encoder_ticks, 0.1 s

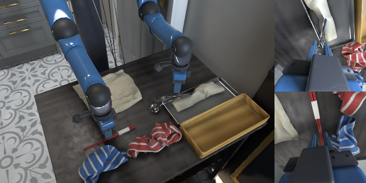R joints -1 44 45 0 -88 -89, 674 -205 59, 0 0 -100, 100 0 0, 24. L joints -8 34 68 -2 -101 64, 631 150 91, 2 3 -100, 84 -54 0, 24. Torso joints 650. Base. Camera 1106 -290 790, -58 30 -76, 46 89 -1
2036,2547,2555,2046,1041,1039,24,1961,2435,2823,2024,896,2778,24,650,0,0,2048

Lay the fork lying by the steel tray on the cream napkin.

2037,2554,2520,2046,1071,1038,24,1940,2415,2816,1941,958,2813,24,650,0,0,2048
